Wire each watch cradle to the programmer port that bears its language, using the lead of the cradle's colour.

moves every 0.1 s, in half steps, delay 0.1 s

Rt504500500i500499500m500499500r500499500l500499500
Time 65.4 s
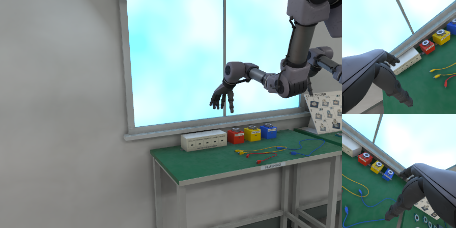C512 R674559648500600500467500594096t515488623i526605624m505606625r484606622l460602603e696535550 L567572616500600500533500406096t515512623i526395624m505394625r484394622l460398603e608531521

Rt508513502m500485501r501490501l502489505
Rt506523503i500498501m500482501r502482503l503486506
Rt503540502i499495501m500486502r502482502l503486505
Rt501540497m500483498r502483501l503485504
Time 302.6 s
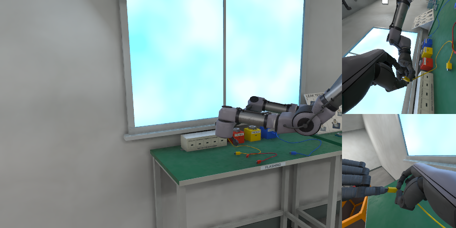C512 R562601619452555431413482546000t514538609i521551610m505545563r488543556l472540551e676575599 L565593608479549585433556451009t515470625i522436625m505456574r489460566l473462559e623566515

L502496494
hold
hold
hold
hold
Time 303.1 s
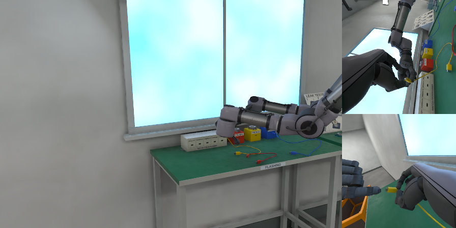C512 R562601619452555431413482546000t514538609i521551610m505545563r488543556l472540551e676575599 L566591606479549585433556451009t515470625i522436625m505456574r489460566l473462559e625567514

R503500502497502498500
R508500506493506496500
R518502512488514492500
R525504517485520487500
R532506521481524485500
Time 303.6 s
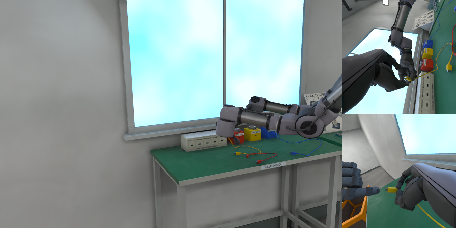C512 R563601620451553431415486551000t514538609i521551610m505545563r488543556l472540551e678576599 L565591606479549585433556451009t515470625i522436625m505456574r489460566l473462559e625567514

R534504525480526484500
R535506526478526483500
R536508525478526483500
R535508523477526484500
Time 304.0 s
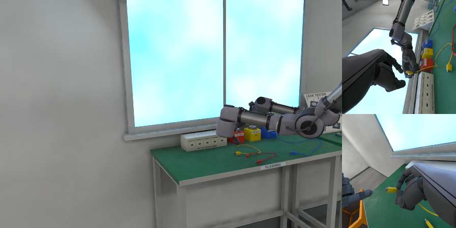C512 R570602625445550433425504566000t514538609i521551610m505545563r488543556l472540551e684580596 L566591606479549585433556451009t515470625i522436625m505456574r489460566l473462559e625567514

R535508523477526484500
R535508526478528483500
R534508525478526483500
R534510525476526482500
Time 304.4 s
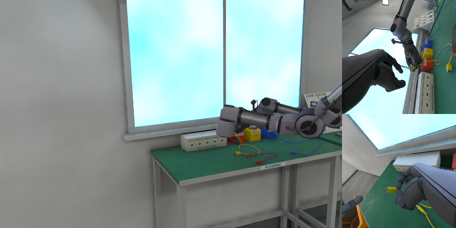C512 R577604630438546437440524576000t514538609i521551610m505545563r488543556l472540551e690582595 L566591606479549585433556451009t515470625i522436625m505456574r489460566l473462559e625567514

R534510525478526483500
R535510523478528483500
R535510523478526483500
R535512523478526483500
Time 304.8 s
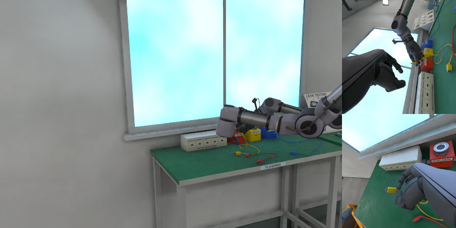C512 R584606636432544442460543581000t514538609i521551610m505545563r488543556l472540551e694583595 L566591606479549585433556451009t515470625i522436625m505456574r489460566l473462559e625567514

R534512525478526483500
R535512523478528483500
R535512523478528483500
R534512525478526483500
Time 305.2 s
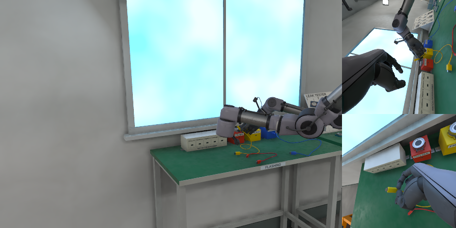C512 R591608641426544449482560578000t514538609i521551610m505545563r488543556l472540551e698584597 L566591606479549585433556451009t515470625i522436625m505456574r489460566l473462559e625567514

R534512525476526482500
R534512525476526482500
R535514523478526483500
R535516523478526483500
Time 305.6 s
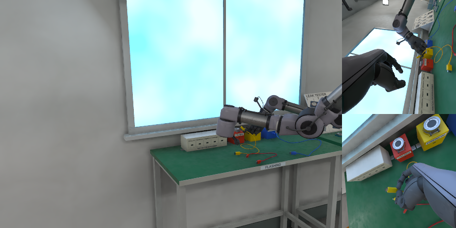C512 R598611646423546456504573568000t514538609i521551610m505545563r488543556l472540551e700583601 L566591606479549585433556451009t515470625i522436625m505456574r489460566l473462559e625567514

R535516523478526483500
R534514525478526483500
R534514525477526480500
R534516525478526483500
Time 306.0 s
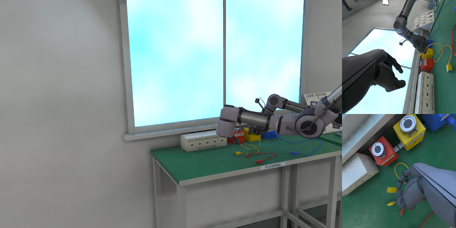C512 R605614651421549463525581553000t514538609i521551610m505545563r488543556l472540551e703582606 L566591606479549585433556451009t515470625i522436625m505456574r489460566l473462559e625567514

R532516524478526483500
R534518525478526483500
R532516524478526483500
R534516525478526483500
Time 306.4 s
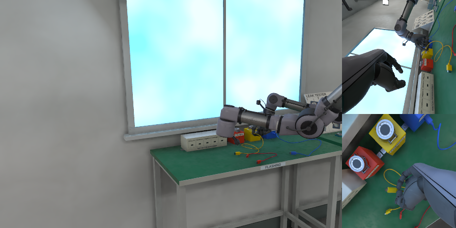C512 R612618657421553470544584532000t514538609i521551610m505545563r488543556l472540551e704580612 L566591606479549585433556451009t515470625i522436625m505456574r489460566l473462559e625567514

R534518525478526483500
R534518525479526481500
R532518524478526483500
R532520524478526483500
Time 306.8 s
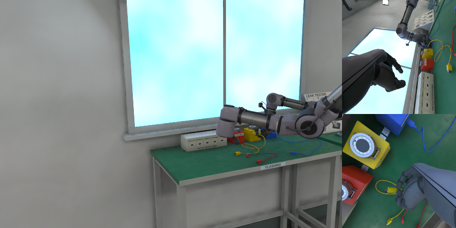C512 R620622662423559476559580509000t514538609i521551610m505545563r488543556l472540551e705577618 L566591606479549585433556451009t515470625i522436625m505456574r489460566l473462559e625567514

R532520524478526483500
R530518523480524484500
R525516520483520486500
R519512515488514489500
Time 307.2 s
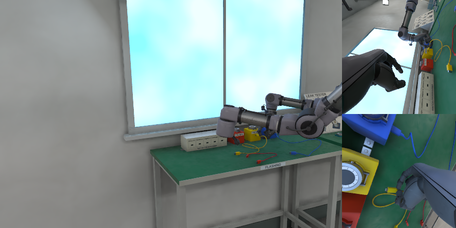C512 R626626667426565481567572485000t514538609i521551610m505545563r488543556l472540551e704574624 L566591606479549585433556451009t515470625i522436625m505456574r489460566l473462559e625567514

R512508511491510492500
R507506504
hold
hold
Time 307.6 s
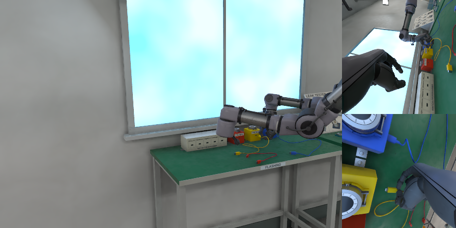C512 R629628670429568482570567475000t514538609i521551610m505545563r488543556l472540551e703572626 L566591606479549585433556451009t515470625i522436625m505456574r489460566l473462559e625567514

hold
hold
R498500506499498497500
R495502514500498493500
R492502523502496487500
